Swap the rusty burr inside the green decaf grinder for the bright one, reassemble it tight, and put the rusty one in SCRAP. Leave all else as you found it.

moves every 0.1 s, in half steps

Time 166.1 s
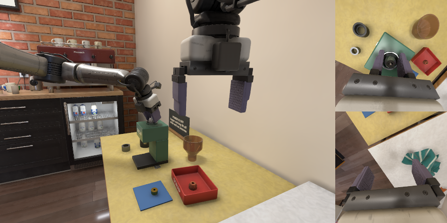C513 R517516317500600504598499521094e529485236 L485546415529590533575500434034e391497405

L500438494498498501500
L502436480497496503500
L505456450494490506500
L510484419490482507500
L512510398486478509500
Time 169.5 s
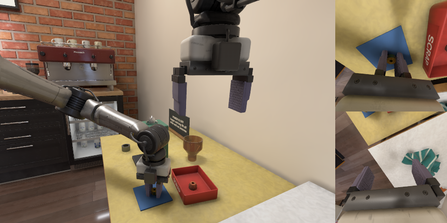C513 R517516317500600504598499521094e529485236 L490592359500600500598500481020e418526392

hold
hold
hold
L500482500
L501458502
L505434517
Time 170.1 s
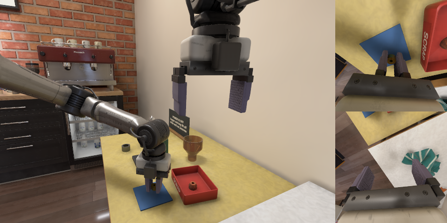C513 R517516317500600504598499521094e529485236 L490586360500600500598500481019e417525393

L512416530
L516412539498494501500
L518416545498486501500
L516428543500474500500
L513438536500466500500
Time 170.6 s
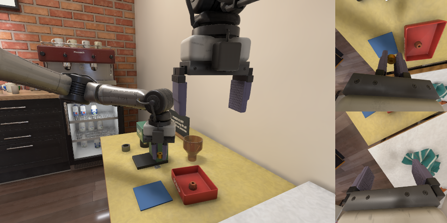C513 R517516317500600504598499521094e529485236 L494565370500600500600500495019e417515397

L512444532500462500500
L514444531500462500500
L515444533500462500500
L513444534500460500500
L511446534500460500500e506472506
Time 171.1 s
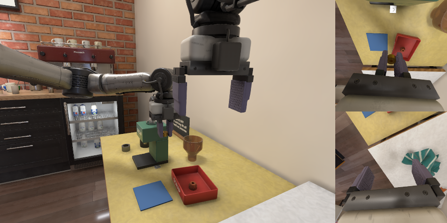C513 R517516317500600504598499521094e529485236 L498549379500600499595500532019e418510399

L509444535500462500500
L503448541502462499500
L497454545500462500500
L488462550500462500500
L481468552500462500500
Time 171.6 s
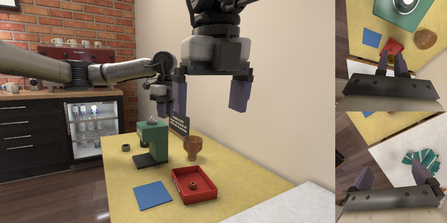C513 R517516317500600504598499521094e529485236 L497537391500600500578500563019e417504401

L473476555500462500500
L467484556500462500500
L463494556500462500500
L462500552501462502500
L461506550501462502500
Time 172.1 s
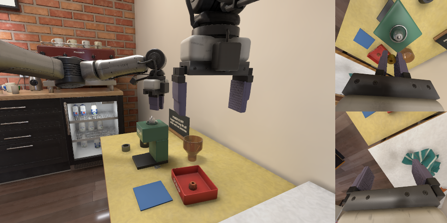C513 R517516317500600504598499521094e529485236 L488534406500600500550500587019e408500403

L464512547500464500500
L475524533502474499500
L486534517502486499500
L495526506
hold
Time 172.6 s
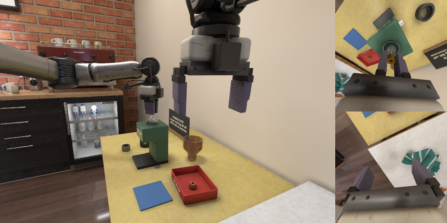C513 R517516317500600504598499521094e529485236 L483540412500600500535500594019e402501404

hold
hold
L500500500
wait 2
L500504500
L502508499
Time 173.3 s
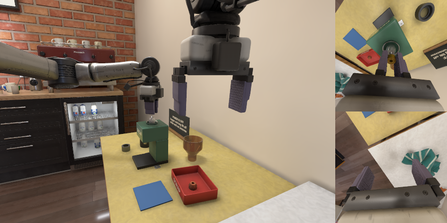C513 R517516317500600504598499521094e529485236 L483540412500600500535500594019e402501404

L502512499498500501500
L500512500
L500514500
L500512500
hold
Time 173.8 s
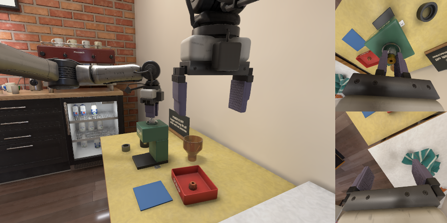C513 R517516317500600504598499521094e529485236 L483543412500600500535500594019e402502404

L500504500
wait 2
L500504500500546500500
L500504500500590500500
L500504500500608500500
L500504500500610500500
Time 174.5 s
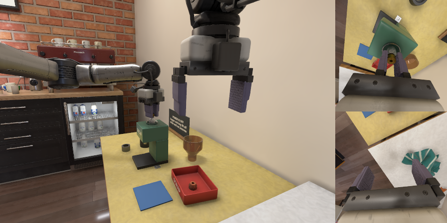C513 R517516317500600504598499521094e529485236 L483543412500600500577500564019e402502404

L500504500500610500500
L500504500500610500500
L500504500500610500500
L501504502500610500500
L501504502500610500500
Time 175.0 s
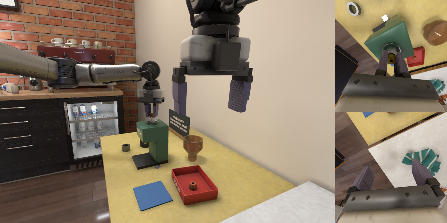C513 R517516317500600504598499521094e529485236 L483543412500600499595500468019e402501404

L501504502500610500500e501490502
L503504501500610500500
L503504501500610500500
L502504499502610499500
L502504499502610499500
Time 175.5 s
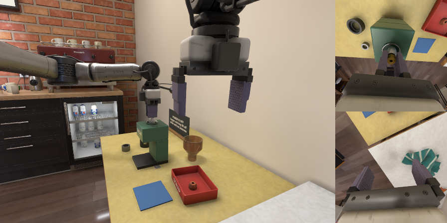C513 R517516317500600504598499521094e529485236 L483544412500600500522500402019e402499404

L502504499500610500500
L502504499500612500500
L502504499500612500500
L502504499501610502500
L502504499501610502500
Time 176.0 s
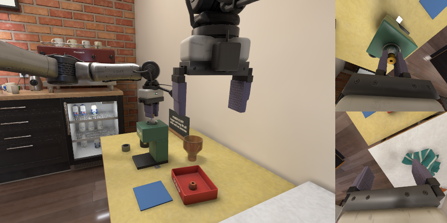C513 R517516317500600504598499521094e529485236 L483544413500600500429500430019e402499404

L501504497500610500500
L501504497500610500500
L501504497500610500500
L501504497500610500500
L501504497501610502500
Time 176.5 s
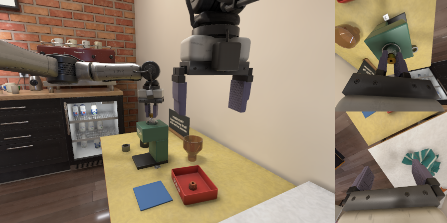C513 R517516317500600504598499521094e529485236 L483544413500600500403500524019e402498404

L501502497501610502500e503492501
L499502498500610500500
L499502498500612500500
L499502498501604502510
L499502498501564502509
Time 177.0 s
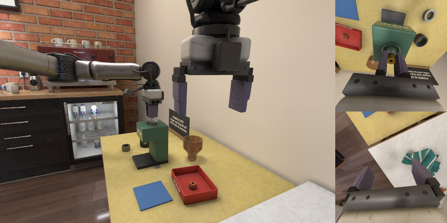C513 R517516317500600504598499521094e529485236 L483544412500600500468500595019e402497405

L499502498500522500500
hold
hold
hold
hold
hold
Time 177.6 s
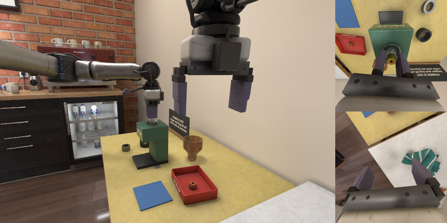C513 R517516317500600504598499521094e529485236 L483544412500600500478500597028e402497405

L500500500500454500500
L500500500500408500500
L500500500500390500500
L500500500500388500500
L500502500500388500500
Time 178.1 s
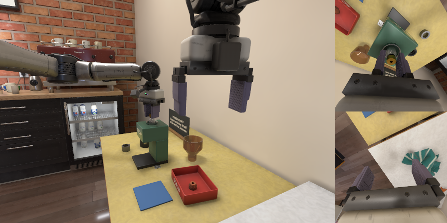C513 R517516317500600504598499521094e529485236 L483544412500600500417500556028e402498404

L500500500500388500500e500498500
L500500500499388498500
L501500502501388497500
L500502500500388500500
L500500500500388500500
